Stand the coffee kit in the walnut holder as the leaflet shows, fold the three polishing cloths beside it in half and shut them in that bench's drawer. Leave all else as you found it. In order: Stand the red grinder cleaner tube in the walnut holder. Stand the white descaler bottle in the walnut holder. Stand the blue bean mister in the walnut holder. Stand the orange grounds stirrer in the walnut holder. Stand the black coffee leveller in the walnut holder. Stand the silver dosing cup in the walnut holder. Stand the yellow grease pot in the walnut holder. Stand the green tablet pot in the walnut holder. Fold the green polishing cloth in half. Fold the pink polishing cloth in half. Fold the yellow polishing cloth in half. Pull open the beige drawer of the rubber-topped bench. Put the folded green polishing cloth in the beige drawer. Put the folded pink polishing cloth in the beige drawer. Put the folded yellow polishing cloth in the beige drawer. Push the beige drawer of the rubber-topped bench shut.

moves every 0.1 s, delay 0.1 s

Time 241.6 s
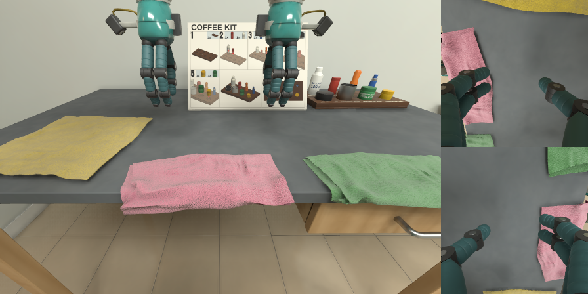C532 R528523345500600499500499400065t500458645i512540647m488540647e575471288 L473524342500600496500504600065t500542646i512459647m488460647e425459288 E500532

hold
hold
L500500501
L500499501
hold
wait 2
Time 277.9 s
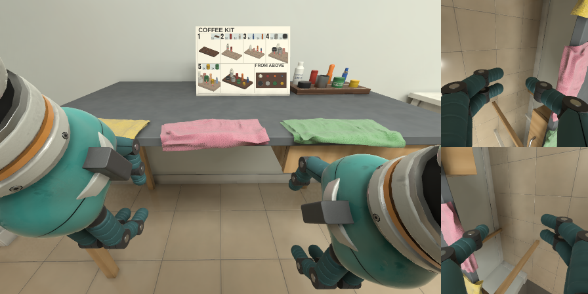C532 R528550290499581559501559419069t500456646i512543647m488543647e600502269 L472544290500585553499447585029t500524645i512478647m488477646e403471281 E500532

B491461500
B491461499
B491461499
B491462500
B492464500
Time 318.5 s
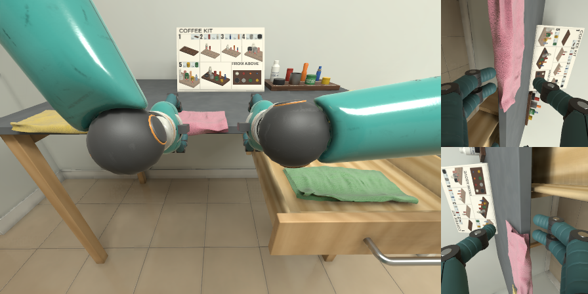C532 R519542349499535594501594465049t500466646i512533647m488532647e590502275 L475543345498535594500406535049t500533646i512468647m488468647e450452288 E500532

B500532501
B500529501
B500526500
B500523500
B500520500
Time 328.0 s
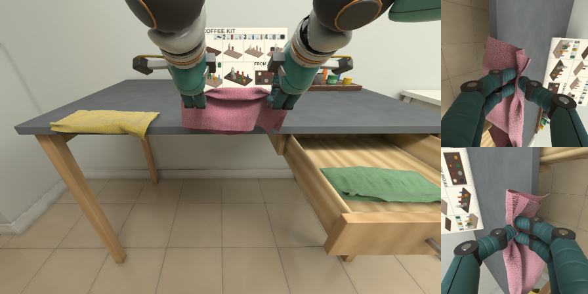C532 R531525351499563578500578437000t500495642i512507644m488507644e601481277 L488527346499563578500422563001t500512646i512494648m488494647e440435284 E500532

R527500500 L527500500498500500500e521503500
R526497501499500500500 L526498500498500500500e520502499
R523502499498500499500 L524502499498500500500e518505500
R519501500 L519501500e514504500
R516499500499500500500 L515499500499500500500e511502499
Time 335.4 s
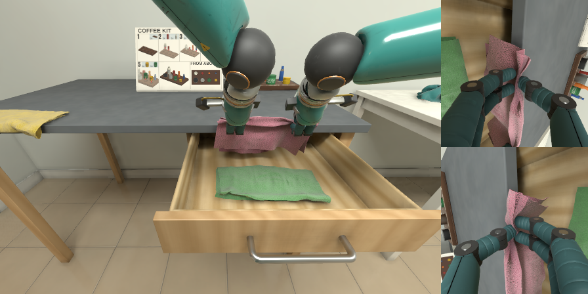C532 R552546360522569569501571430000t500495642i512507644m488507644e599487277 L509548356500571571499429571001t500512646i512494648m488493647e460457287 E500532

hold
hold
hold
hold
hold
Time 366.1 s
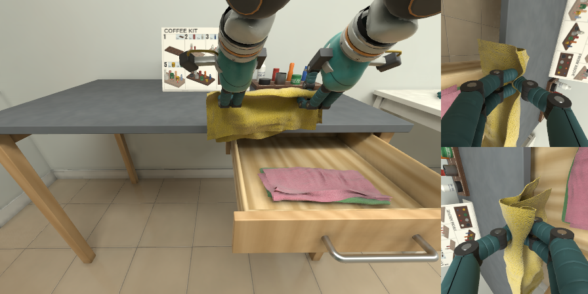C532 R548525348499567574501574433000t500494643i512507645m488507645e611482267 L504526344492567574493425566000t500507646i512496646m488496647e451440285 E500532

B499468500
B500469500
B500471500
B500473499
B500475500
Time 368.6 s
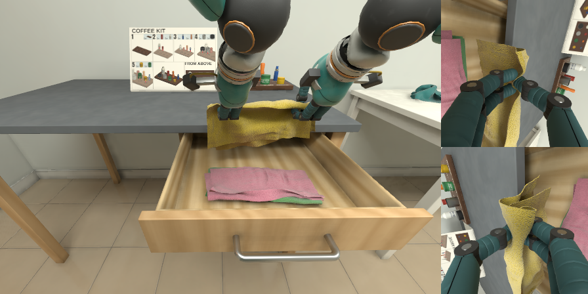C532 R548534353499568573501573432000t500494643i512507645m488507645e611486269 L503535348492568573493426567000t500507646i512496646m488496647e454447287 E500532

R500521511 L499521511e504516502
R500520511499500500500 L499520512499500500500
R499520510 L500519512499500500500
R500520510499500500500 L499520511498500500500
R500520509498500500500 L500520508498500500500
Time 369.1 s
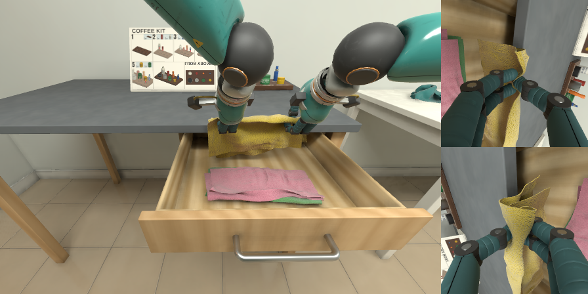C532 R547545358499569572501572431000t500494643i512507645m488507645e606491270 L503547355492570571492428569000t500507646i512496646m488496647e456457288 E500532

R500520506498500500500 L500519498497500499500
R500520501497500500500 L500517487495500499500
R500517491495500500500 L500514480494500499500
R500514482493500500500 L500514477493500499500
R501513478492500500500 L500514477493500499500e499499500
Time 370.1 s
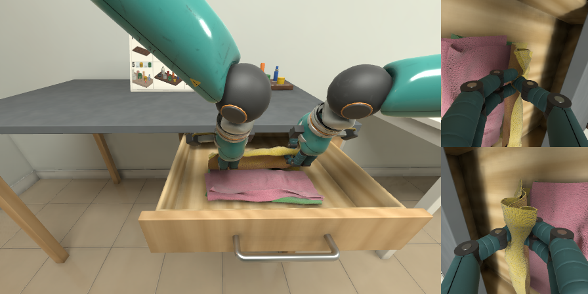C532 R547563346499582558501558418000t500494643i512507645m488507645e606496269 L504564338494583556491444582000t500507646i512496646m488496647e455464288 E500532

R500514481495500500500 L500514480494500500500
R501513481495500500500 L500514481494500500500
R500511483495500500500 L501512483495500499500
R500510486496500500500 L500510485496500499500
R500508490497500500500 L500507489497500500500
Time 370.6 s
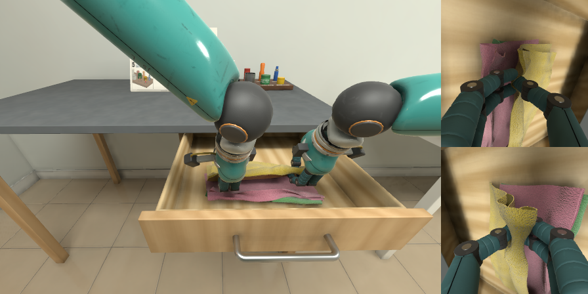C532 R548570336499586550501550414000t500495643i512507645m488507645e607498266 L504571327495588547490453587000t500507646i512496646m488496647e454468289 E500532

R500505494 L500505493498500500500e503500500
R500502497 L500503496
L500501499
hold
hold
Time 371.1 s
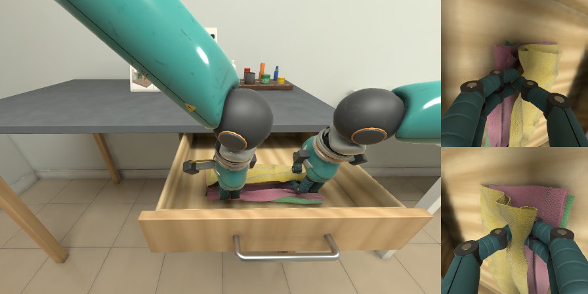C532 R548572334499587549501549413000t500495643i512507645m488507645e608499266 L504573324495589545490455589000t500507646i512496646m488496647e454468289 E500532

R500501498498500500500 L500501499499500500500
R500502495497500500500 L500501498498500500500
R500501495497500500500 L500501498497500500500
R501501497497500500500m500485493 L500501498497500499500
R500500499t500512494i500490496m500489496 L500501498497500499500
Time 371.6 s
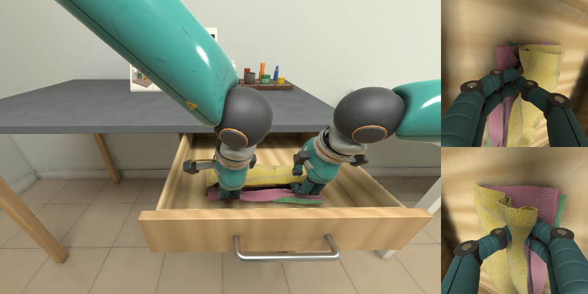C532 R548573332499589545501545411000t500495643i512507645m488507645e608499266 L504573324495591542490457590000t500507646i512496646m488496647e454468289 E500532

R500500499498500500500t500501500i500499500m500498500 L500501498497500500500
R500499498498500500500t500493502i500505501m500504501 L500501498497500500500
R501499499498500500500t500490503i500507502m500507501 L500501497497500500500t500475485i500519490
R500499499498500500500t500490502i500508501m500507501 L500500498498500500500t500481489i500513493m500514492
R500500499498500500500m500505501 L500500499498500500500t500493496i500503498m500504497
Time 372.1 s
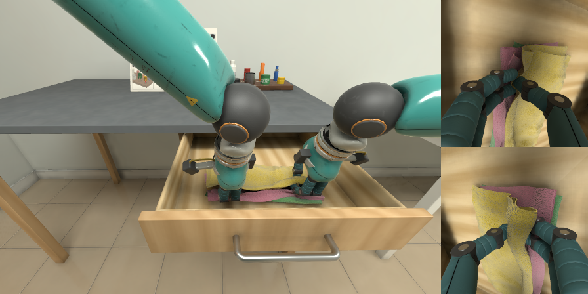C532 R548572331499591542501542409007t500487645i512512646m488512646e608498266 L504574322496593537490462592000t500507646i512496646m488496647e453468289 E500532

R500500498498500500500t500498500 Lt500504499i500494500m500494500
R500499498498500500500t500498500i500503500m500503500 L500500500499500500500t500503499i500495500m500495500
R500499499498500500500 L500499500499500499500t500507500i500491500m500491500
R500499499498500500500t500497500i500503500m500503500 L500499500498500499500t500505500i500495500m500495500
R499499499498500500500 L500500499498500500500t500505500i500495500m500495500
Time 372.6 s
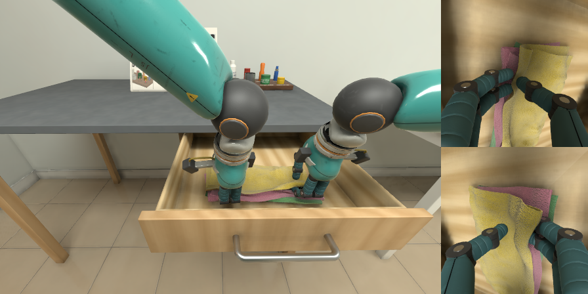C532 R548572330499592538501538408018t500482646i512517646m488517647e608497267 L504573322497594535490465593006t500512645i512489646m488489646e452468289 E500532

R500499499498500500500t500497500i500503500m500503500 Lt500504500i500496500m500496500
R500500499498500500500 L500499500499500500500
R500500499497500500500t500497500i500503500m500503500 L500499500498500500500t500503500i500496500m500496500
R500500499
R500499499498500500500t500497500i500503500m500503500 L499500499499500500500t500503500i500497500m500497500
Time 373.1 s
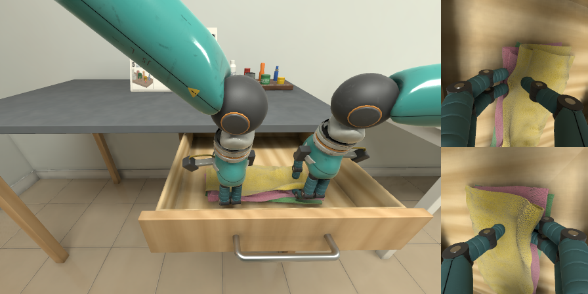C532 R548572330499594534501534406025t500478646i512521646m488520647e607497268 L504573322496595532490468594017t500518645i512483646m488483646e451468289 E500532

R500500498498500500500 L500500500499500500500
R500499499498500500500t500497500i500503500m500503500 L500499500498500500500t500504500i500497500m500497500
R500500498497500500500t500498500i500502500
R500499498497500500500i500502500m500502500 L499500500499500499500t500503500i500496500m500496500
R500499498497500500500t500499500 L500500500498500499500t500502500
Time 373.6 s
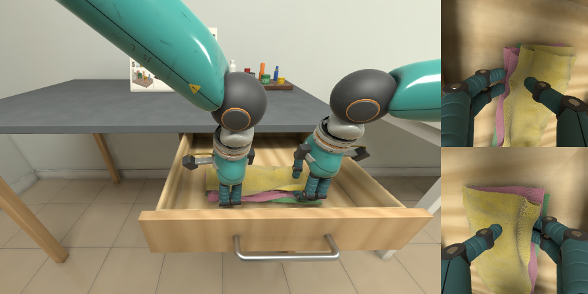C532 R548572329499595530501530405032t500475646i512524646m488524647e607496268 L504573322497595530490470595025t500522645i512480646m488480646e451468289 E500532

R500499497497500500500t500499500i500501500m500502500 L500500499498500500500t500503500i500497500m500497500
R500499497496500499500 L500499499498500500500
R500499497496500500500t500499500i500501500 L500499499498500500500
R500499497496500500500t500499500 L500498499497500500500
R500500497496500500500t500498500i500502500m500501500 L500498498497500500500i500499500m500499500
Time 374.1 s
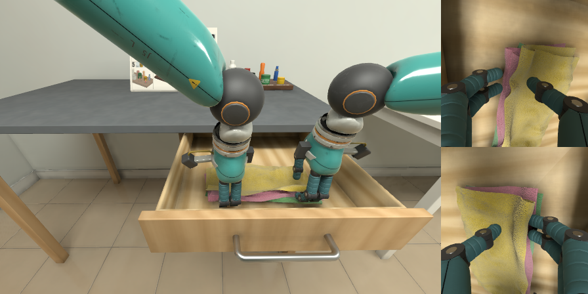C532 R548571327500597525501525403035t500474646i512525647m488526647e606495269 L504573321497596527489473596031t500525645i512476646m488476646e450468289 E500532

R500500497497500500500 L500497499497500499500
R500500497497500500500m500502500 L500498499496500499500
R500499497496500500500t500499500 L500498499496500500500
R500499497496500500500t500499500i500501500 L500497499497500500500t500501500i500499500m500499500
R500499497496500500500 L500495498497500500500
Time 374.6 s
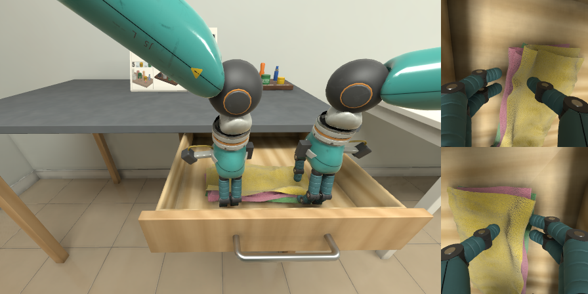C532 R548571325500599517501517401039t500471646i512527647m488528647e605495270 L504571320498598520489480597033t500525645i512476646m488476646e449469289 E500532

R500498497496500500500t500499500i500502500m500501500 L500492498497500500500t500501500i500499500m500499500
R500495498t500499500 L500488500499500500500t500501500
R500491498499500500500i500501500 L500484501501500500500t500501500i500499500m500499500
R500484499501500500500 L500483501502500500500t500501500
R500478500503500500500 L500483501503500500500t500501500i500499500m500499500
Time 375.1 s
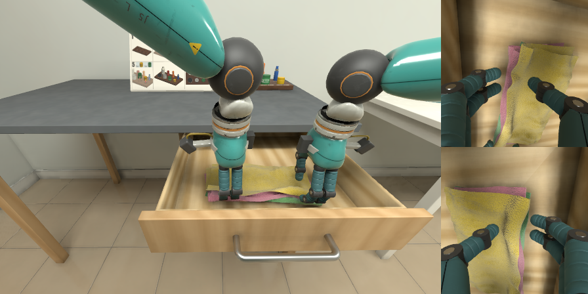C532 R548568324500599513501513401041t500470646i512529647m488529647e605493271 L504565320498598518489482598035t500527645i512474646m488474647e447465289 E500532

R500477501505500500500 L500486501503500500500
R501479501505500500500 L500488500
R500485501503500500500 L500491500501500500500
R500490501502500500500 L500493501
R500495500
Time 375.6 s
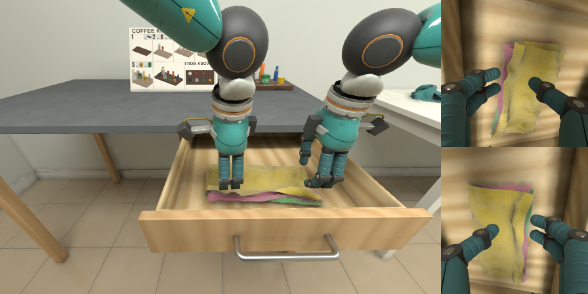C532 R548558324500598520501520402042t500470646i512529647m488529647e608488270 L504559320498598522489478597037t500528645i512474646m488474647e446460289 E500532

R500498500
hold
hold
R499495500502500500500 L500496500501500500500t500501500i500499500m500499500
R498489499504500500500 L499492500502500501500
R497483497506500500500 L498487499503500501500e500486498
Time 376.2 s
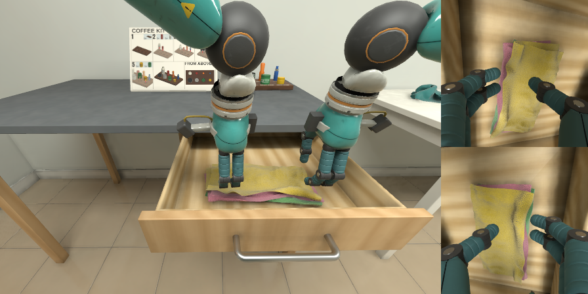C532 R548556324499598522501522402042t500470646i512529647m488529647e609487270 L504557321498597522489477597037t500528645i512473646m488473647e446458289 E500532

R495480495508500500500 L498484499503501500500i500499500m500499500e498483498
R492480487511500500500 L496479499504502500500
R490486477512500500500 L493477499505502501500t500501500
R488495466514499500500 L486476498506501501500
R486503457514500499500 L478479496506501500500
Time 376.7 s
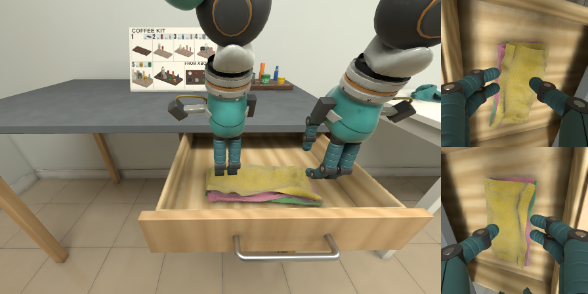C532 R545547320499593536501536407042t500470646i512529647m488529647e613484267 L502549320498596528491471595039t500528645i512472647m488472647e443449288 E500532

R484506452515500500500 L472482495506502500500
R484505455514500500500e494532493 L471486495506502501500
R489503472509500501500e494535489 L481492496
Re497535484 L494497498501500500500
R500500500e498534480
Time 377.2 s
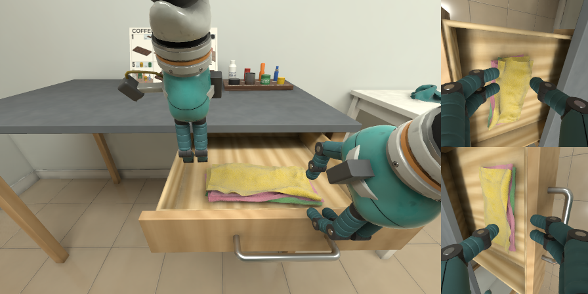C532 R537548298499580559501559420042t500470646i512529647m488529647e613498262 L489539318498592539494461592040t500529645i512472647m488472647e432440285 E500532

Re496534479
Re493534478
Re491535477
R500500501501500500500e488534477
R500500501e486533476
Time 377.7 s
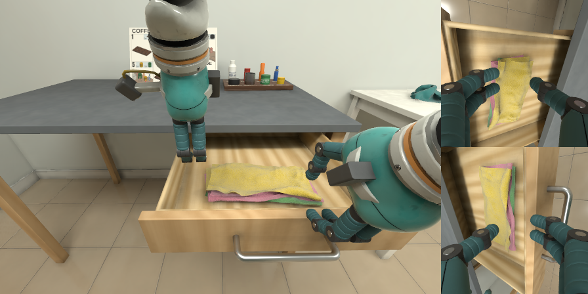C532 R537548298499581559501559419042t500470646i512529647m488529647e610517251 L489539318498592539494461592040t500529645i512472647m488472647e432440285 E500532

Re483532476
Re480531475
Re477529475
Re475527475
R499500499501500500500e473525474 L499500500i500499500m500499500
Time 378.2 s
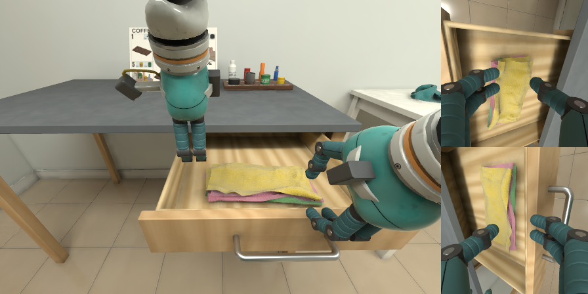C532 R537548298499581559501559419042t500470646i512529647m488529647e600534237 L489539318498592539494461592040t500529645i512472647m488472647e432440285 E500532

R494502484506500499500e483521467 L489496499502501500500
R487505465512500500500e489520450 L476491496505501501500
R486507463514500501500e473526420 L472489495506501501500
R490508472513500501500e464521410 L475490495505501500500
R495509480511501500500e481506429 L477490496505501500500
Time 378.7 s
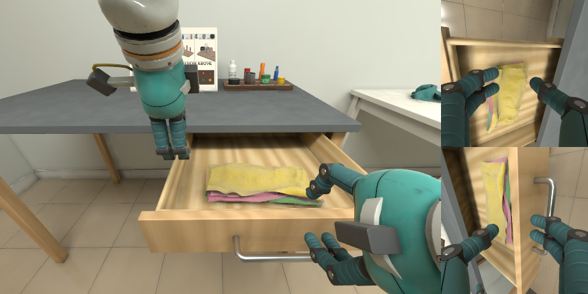C532 R533550287498572569501569428042t500470646i512529647m488529647e588547212 L481536317498590544496456590041t500529645i512472647m488472647e425437283 E500532

R497515486511501499500e504494454 L476490496505501500500
R499521492512500500500e515489466 L474490496505501501500
R499524496512500500500e516490472 L474490496505501501500
R500524497512500500500 L476491496504501500500
R500521498510500501500 L480492497504501500500
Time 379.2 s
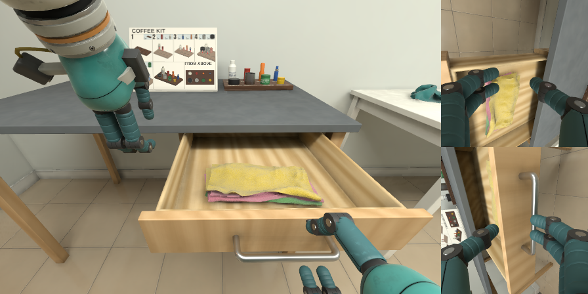C532 R531559281499556583501583444042t500470646i512529647m488529647e587545185 L468531315499585553498447585041t500529645i512471647m488472647e412433277 E500532

R500519499508500501500 L485494497503501500500e487497491
R500514500506500500500 L489496498502500500500e491496493
R500510499505500500500 L492497499502500500500
L496498499
R500502500 L498500500
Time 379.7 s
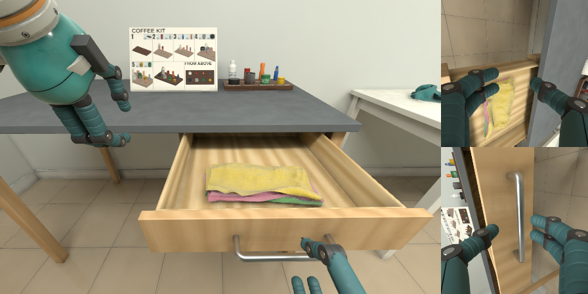C532 R531567280499543590500590457042t500470646i512529647m488529647e589543179 L460527314500582557498443582041t500529645i512471647m488472647e404431272 E500532

hold
hold
R500503503
R500507507t500501500m500499500
R500509509t500504499i500497499m500496499
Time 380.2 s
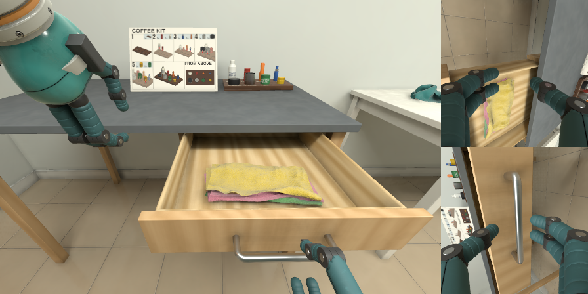C532 R531568281499542591500591458042t500470646i512529647m488529647e589543179 L460527314500582558498442582041t500529645i512471647m488472647e403431271 E500532

R500508510t500504500i500497500
R500506510t500505499i500496500m500496499
R500505508t500511497i500491498m500491498
R500504507t500501500i500499500m500500501
R500503506t500507499i500495499m500495499
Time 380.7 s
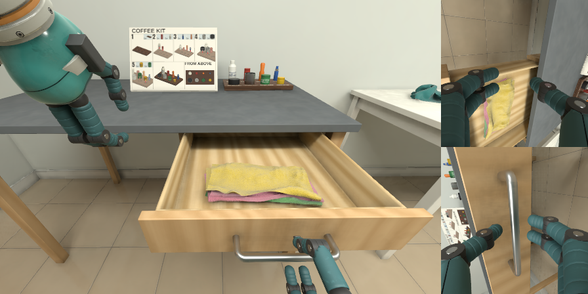C532 R531572286499542591500591458029t500477644i512524646m488523646e588544183 L460527314500582558498442582041t500529645i512471647m488472647e403431271 E500532

R500501504t500497502i500500501m500501501
Rt500504499i500496499m500496499
Rt500497501i500501501m500501501
Rt500497501
Rt500502501i500498501m500498501
Ri500496500m500496500
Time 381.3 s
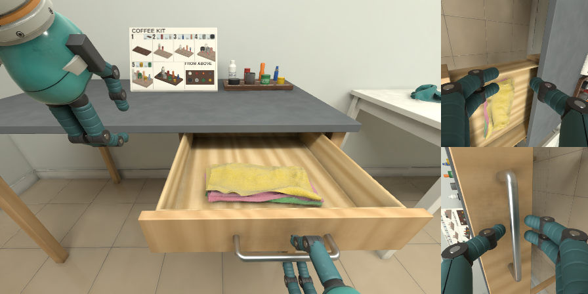C532 R531573287499542591500591458026t500479645i512521646m488521646e588545185 L460527314500582558498442582041t500529645i512471647m488472647e403431271 E500532

Rt500505500i500495500m500495500
Rt500505500i500495500m500495500
Rt500505500i500495500m500495500
Rt500505500i500495500m500495500
Rt500505500i500495500m500495500
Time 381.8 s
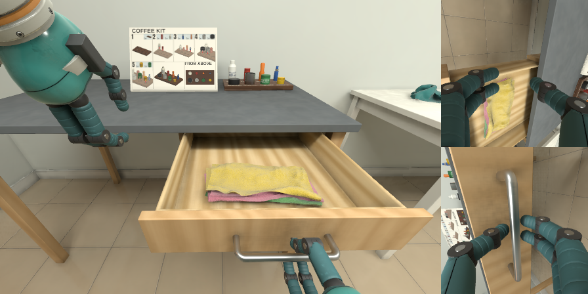C532 R531573287499542591500591458013t500485645i512515647m488515647e588545185 L460527314500582558498442582041t500529645i512471647m488472647e403431271 E500532

Rt500505500i500495500m500495500
Rt500505500i500495500m500495500
Rt500499500i500495500m500497500
Rt500505497i500497498m500496498
Rt500514493i500491495m500490495
Rt500523488i500485492m500484492
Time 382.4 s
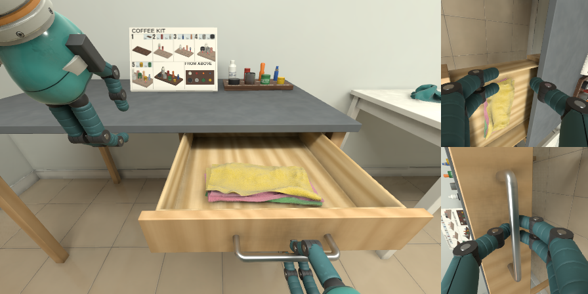C532 R531573287499542591500591458003t500489646i512509647m488509647e588545185 L460527314500582557498443582041t500529645i512471647m488472647e403431271 E500532

Rt500523487i500483492m500483491
Rt500521488m500483491 L500500499
hold
Rm500484492
hold
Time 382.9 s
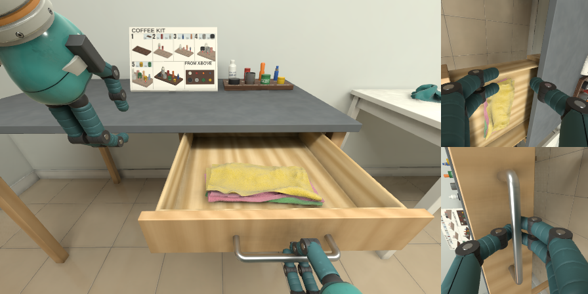C532 R531573288499542591500591458000t500494644i512506645m488506645e588545185 L460527314500582557498443582041t500529645i512471647m488472647e403431271 E500532

hold
R499500499
R499500502
R499499503
R500499505t500516491i500487494
R500499507t500516491
R500499508
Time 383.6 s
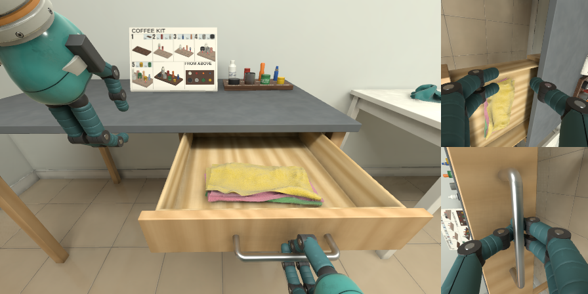C532 R531573291499542591500591458000t500499642i512503644m488503644e588546188 L460527314500582558498442582041t500529645i512471647m488472647e403431271 E500532

R500500509m500487494
R500501510t500516490i500487493
R500500515t500515491
R500500521i500488494
R500500524
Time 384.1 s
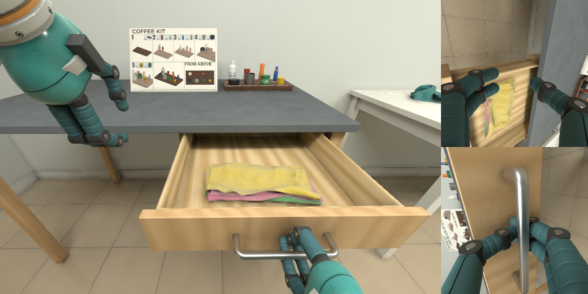C531 R531573294499543590500590457000t500500642i512503644m488503644e587546191 L460527314500582558498442582041t500529645i512471647m488472647e403431272 E500532

R500500523
R500500521
R500500519
R500500517
R500500515
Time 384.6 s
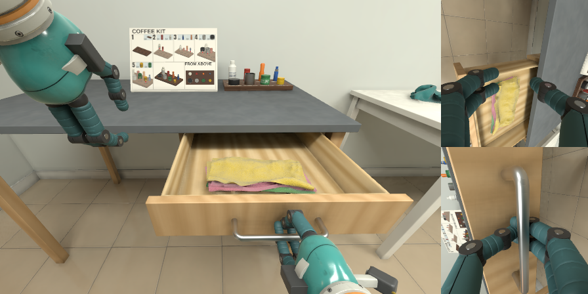C532 R531573301499543590500590457000t500500642i512503644m488503644e586547198 L460527314500582558498442582041t500529645i512471647m488472647e403431272 E500532

hold
hold
hold
R500500512
R500500516
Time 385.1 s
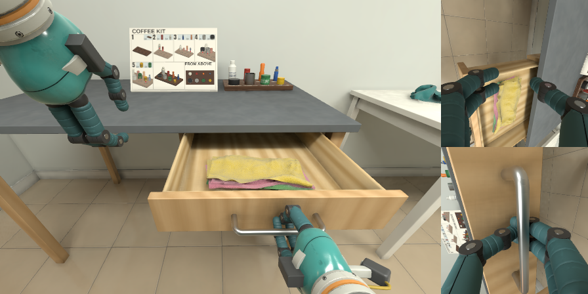C532 R531573303499543590500590457000t500500642i512503644m488503644e586548200 L460527314500582558498442582041t500529645i512471647m488472647e403431272 E500532

R500500520
R500500523
R499500527
R499500529
R499500533
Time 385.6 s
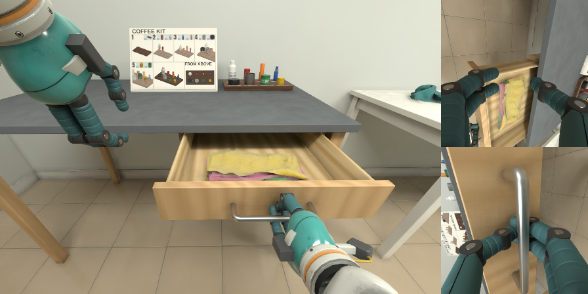C532 R530573310499543590500590457000t500500642i512503644m488503644e585548206 L460527314499582558498442582041t500529645i512471647m488472647e403431272 E500532

R499500535
R499500536
R499500536
R499500536
R499500536
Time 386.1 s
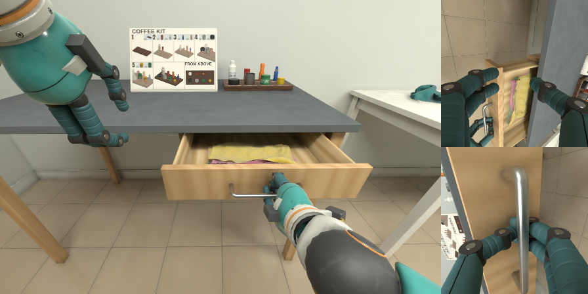C532 R530573326499543590500590457000t500500642i512502644m488503644e583547218 L460527314499582558498442582041t500529645i512471647m488472647e403431272 E500532

R499500536
R499499536e490495526
R499499536
R499499537
R499499537
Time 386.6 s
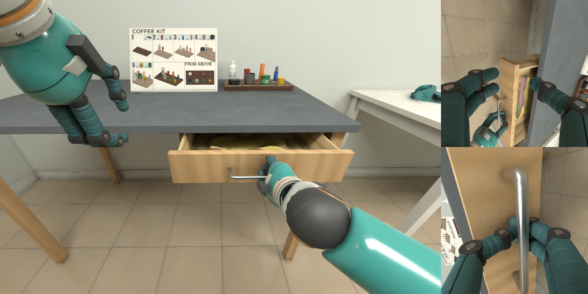C532 R530573341499543590500590457000t500500642i512502644m488503644e580545230 L460527314499582558498442582041t500529645i512471647m488472647e403431272 E500532

R499499536
R499499535
R499499535
R499499533
R499499530
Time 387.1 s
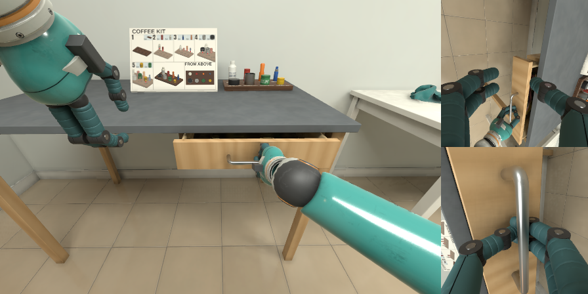C532 R530573356499543590500590457000t500500642i512502644m488503644e576541243 L460527314499582558498442582041t500529645i512471647m488472647e403431272 E500532

R499499527
R499499524
R499499521
R499499519
R499499516
